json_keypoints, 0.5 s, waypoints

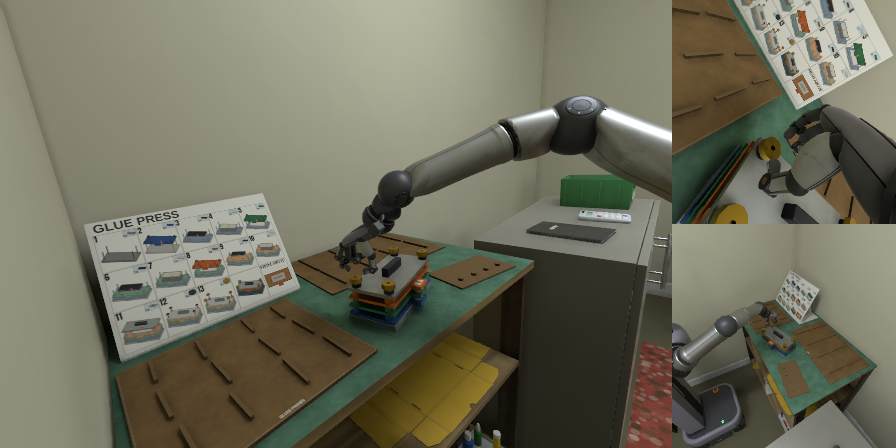R 609 39 109, -1 0 -100, 96 26 -1, 20, tips 14 17 90, 14 61 92, 6 37 62, -9 34 55. Base. Camera 155 427 366, 77 -59 -24, -62 -78 -10
{"arm": {"points": [609.8, 39.4, 229.3, 589.9, 34.0, 109.5, 628.2, 44.5, 109.2], "thumb": [13.7, 16.9, 90.1], "index": [13.6, 61.5, 92.0], "middle": [5.5, 37.0, 61.8], "ring": [-8.7, 33.6, 55.2]}, "base": [0.0, 0.0, 0.000]}

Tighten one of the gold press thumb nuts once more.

{"arm": {"points": [614.0, 40.9, 209.1, 594.5, 34.8, 89.2, 632.2, 47.0, 89.0], "thumb": [13.8, 16.8, 90.0], "index": [13.7, 61.1, 92.0], "middle": [5.5, 36.6, 61.2], "ring": [-8.8, 33.8, 54.4]}, "base": [-0.1, -0.1, 0.000]}
